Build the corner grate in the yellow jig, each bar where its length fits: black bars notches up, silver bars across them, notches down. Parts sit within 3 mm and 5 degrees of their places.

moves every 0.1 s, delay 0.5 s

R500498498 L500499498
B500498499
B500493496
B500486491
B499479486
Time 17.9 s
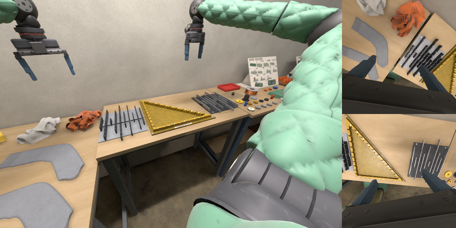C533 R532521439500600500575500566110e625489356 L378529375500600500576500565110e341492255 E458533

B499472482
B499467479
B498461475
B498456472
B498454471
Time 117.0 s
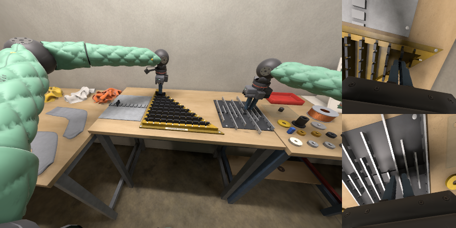C539 R606590382501600500599499487016e679539279 L480589427493600501513500599005e377517360 E506539

hold
hold
L499500499500500500510
L499499499
L499498499
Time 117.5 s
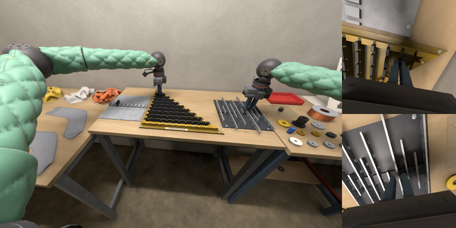C539 R606590382501600500599499487016e679539279 L480592427500600500513500599005e373521360 E506539

L499496499
L499490499e505497502
L497485499500501500500e504496501
L493479497500504500500e499495498
L486479494500509500500e493497495
L474483491500517500500e483500490
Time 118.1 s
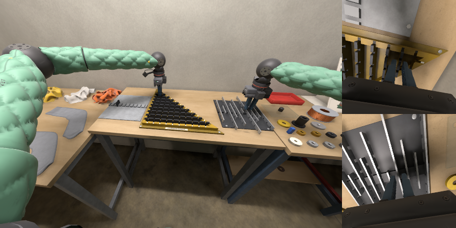C539 R606591382501600500599499487016e679539279 L480592427500600500513500599015e373521359 E506539

L463492487500524500500e475505486
L456497485500529500500
L455499484500531500500
L454499484500531500500
L453499483500532500500
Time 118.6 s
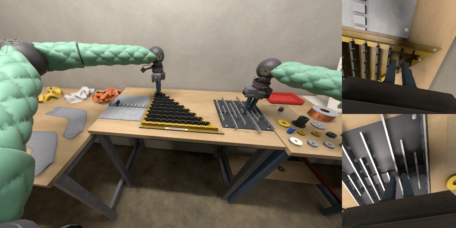C539 R606590382501600500599499487016e679539279 L476583426500600500522500598015e368517356 E506539

L453499483499532500500e470510476
L455499484499532500500e473508476
L454499484500532500500
L453499483500532501500
L456500484500530501500
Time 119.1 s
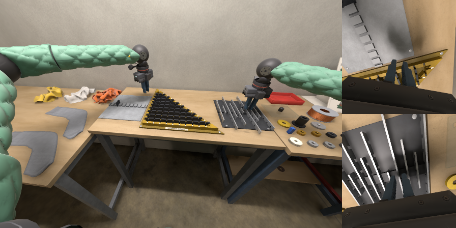C539 R606590382501600500599499487016e680539279 L453583419500600501569500572015e348523343 E506539

L461502486500527500500
L469507488500522500500
L475510491500517500500e489506486
L483509494500512501500e495505494
L490505496500508501500e498503498
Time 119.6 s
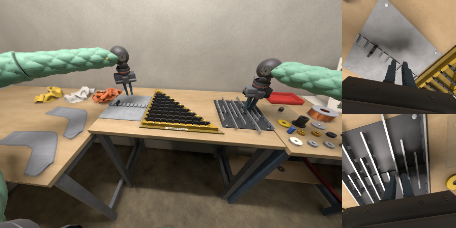C539 R606590382501600500599499487016e680539279 L429582411500600500598500522015e331528327 E506539

L496503497
hold
hold
hold
L501503499
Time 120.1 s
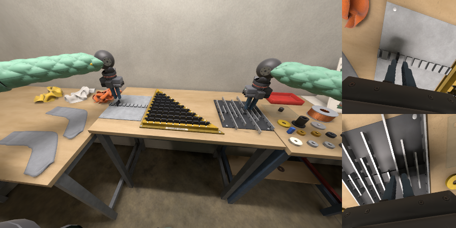C539 R606590382501600500599499487016e680539279 L415587407500600500600500490015e324532318 E506539

L501507499
L500509499
L500508499
L500505499
L500502499500500500485
hold
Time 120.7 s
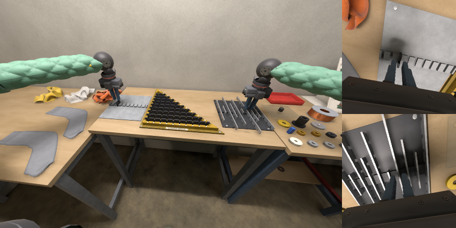C539 R606590382501600500599499487016e680539279 L415589406500600500599500487015e324532318 E506539

L500500499
hold
hold
hold
L500498499
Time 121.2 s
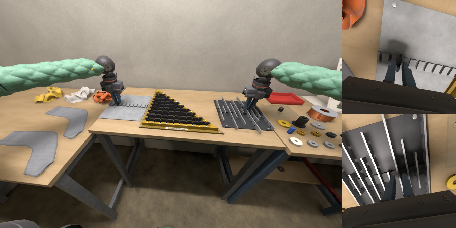C539 R606590382501600500599499487016e680539279 L415592406500600500599500487015e324533318 E506539

L500493499
L500486499
L501476499
L502469499500499500500
L506471501500496500500e508488509
L512478505501491500500
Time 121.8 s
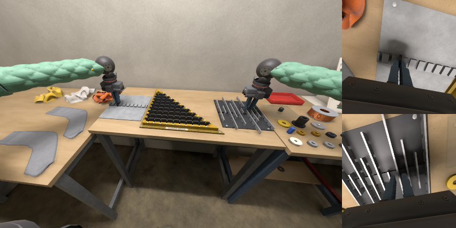C539 R606590382501600500599499487016e680539279 L414592406500600500599500487005e324533318 E506539

L522487511502484501500
L532495515502478502500
L538499518502473502500
L540499519502471502500e534487537
L541498519503471501500
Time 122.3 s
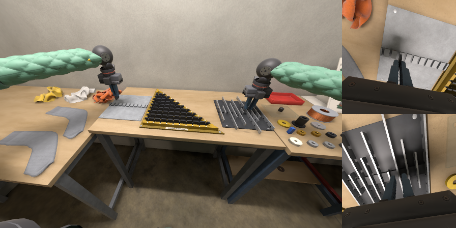C539 R606590382501600500599499487016e680539280 L416580407500600500600500492005e324530319 E506539

L541497519503471501500
L540498519503470502500
L540498519503470502500
L540498518503471502500e544491533
L540498518503471502500e545491531
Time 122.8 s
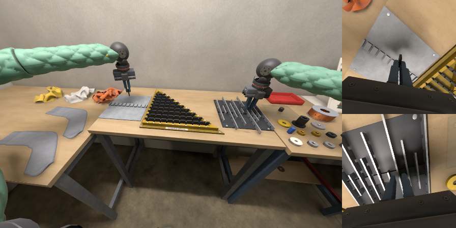C539 R606590382501600500599499487016e680539279 L437578417495600503591503541005e340522335 E506539

L540498518503471502500e547492530
L536499517503472501500e544496527
L532498515503475501500e540498523
L527499513502480501500e536499519
L520502509502485500500
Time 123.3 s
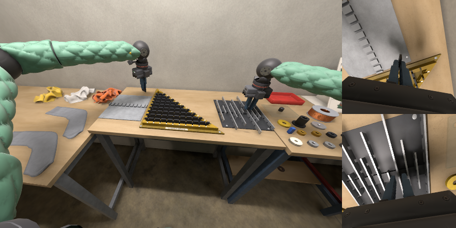C539 R606590382501600500599499487016e680539279 L458578427489599503556503583005e361517351 E506539

L514505506501489500500
L506510503501494500500
L502512501501498500500
L500510500
L500507499500500500500
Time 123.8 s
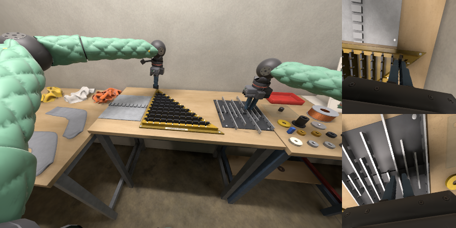C539 R606590382501600500599499487016e679539279 L474579434486599502521501598005e376514359 E506539

hold
hold
hold
hold
hold
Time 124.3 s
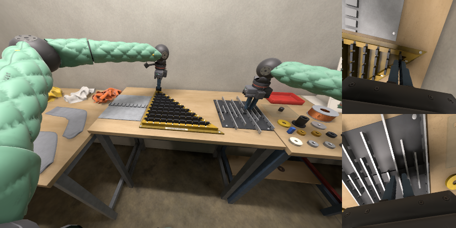C539 R605590382501600500599499487016e679539279 L477584435486599502513500599005e380516362 E506539

L498498499
hold
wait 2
L498500499
L498502499500499500500
L498504499
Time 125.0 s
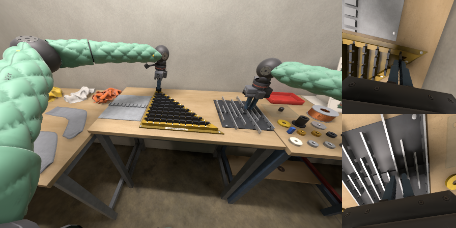C539 R606590382501600500599499487016e679539279 L477585435486599502513500599005e380516362 E506539

L499504500
L500503499
L502501499
L503500499
L501502499
L499504499500500498500
L498504499499500495500
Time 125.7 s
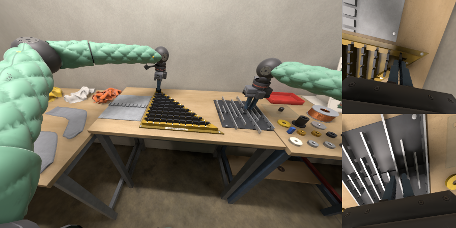C539 R606590382501600500599499487016e679539279 L476587435486599502512500599005e380517362 E506539

L497502499499500493500
L497503499499500493500
L497503499500500493500
L498503499500500493500
L498504499
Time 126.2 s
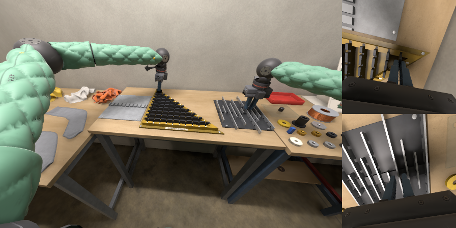C539 R606590382501600500599499487016e679539279 L477589435487599502512500599005e379519362 E506539

L498505499
hold
hold
R499503499 L499501499
R498506499
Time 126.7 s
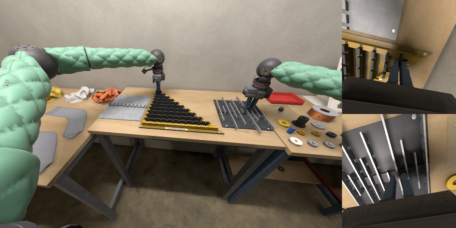C539 R606590382501600500599499487016e679539279 L476591435499600500512500599005e374523361 E506539

R498508499
R499507499
R499504499
R499501499500500500484
hold
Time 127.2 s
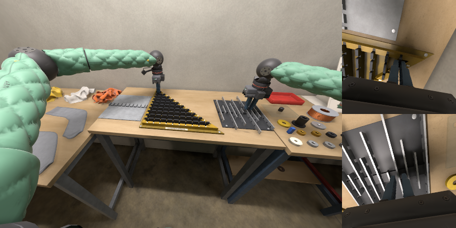C539 R606591382501600500599499487016e679539279 L476592436500600500512500599005e374524361 E506539

hold
hold
L499501499500500500510
L499500499
hold
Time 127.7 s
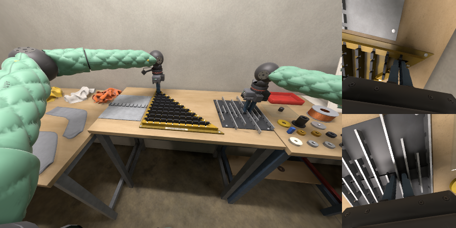C539 R605595382501600500599499487010e679541279 L476592436500600500512500599005e374524361 E506539

L499497499
L499495499
R499493499 L499492499
R499485499 L498487499
R497474499 L497477498e505492501
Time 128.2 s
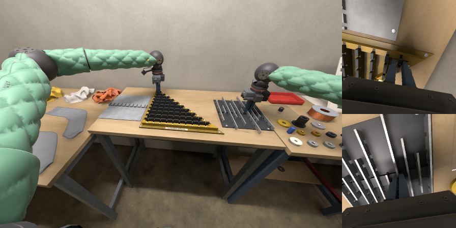C539 R605595382501600500599499487003e679541279 L476592436500600500512500599015e374524361 E506539

R494468500 L495468496e503488499
R484471501 L485460492e495486494
R471479502 L474457487e484487487
R455488505 L460459480e472490480
R445495506 L450468475499500500540e465494475
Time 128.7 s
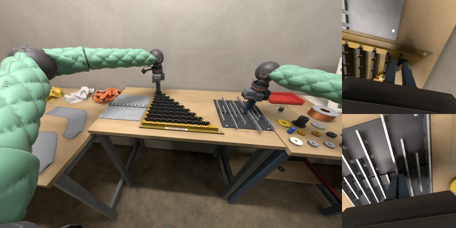C539 R605591382501600500599499487003e679539279 L476588435500600500512500599015e373521360 E506539

R439498506e474494544 L444477472499500500540
R439498506e472495544 L445487471500500500540
R440498507e468494545 L446494472500500500540
R439499507e465497546 L446497472499500500540
R440499506e462498545 L449499474499500500540
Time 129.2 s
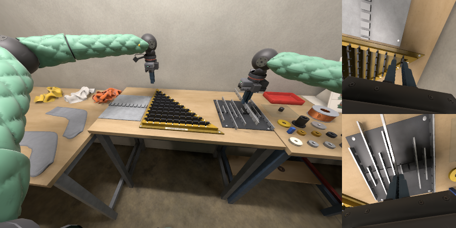C539 R594581383501600500599499487003e675535287 L466570430500600500512500599015e364515353 E506539

R438498506e460497544 L454499476500500500524
R440498506e459496541 L464499480
R440499506e457498540 L472498484
R440499506e454499539 L482498489
R441499506e452500537 L490498493
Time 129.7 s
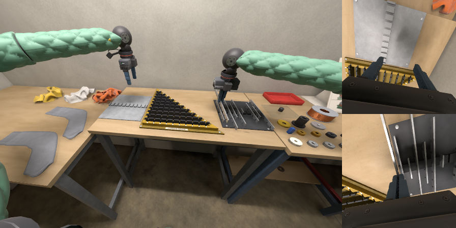C539 R563581388501600500599499487003e661531309 L438564417500600500512500599086e341516334 E506539

R441498507e450500535 L496498496
R441498506501500501500e449499532
R440498505e447500530
R440498506e446501528
R442498506e445504526
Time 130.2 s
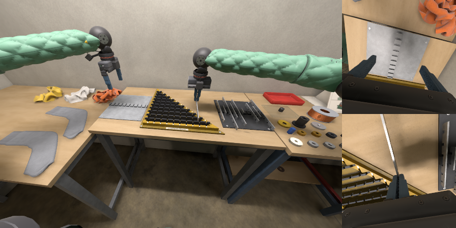C539 R527581393501600500599499487003e635528334 L419564407501600500512500599110e328521319 E506539

R447498505e447503522
R454499504e454503517
R464500503e462504513
R475504502e471507510
R483507501
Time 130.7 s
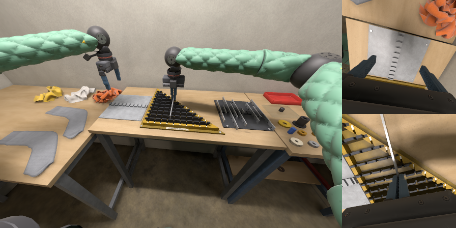C539 R495582397501600500599499487003e609526349 L418564407500600500512500599110e328521319 E506539

R492507500
R497504500
hold
R501499499
hold
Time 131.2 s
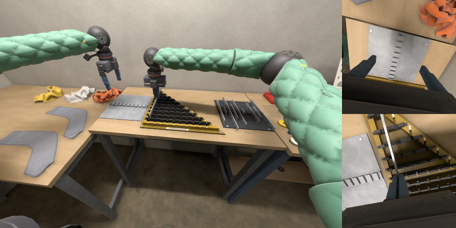C539 R475584399501600500599499487003e593527355 L418564407500600500512500599110e328521319 E506539

hold
hold
hold
R502498499 L503498499
hold
R502497499
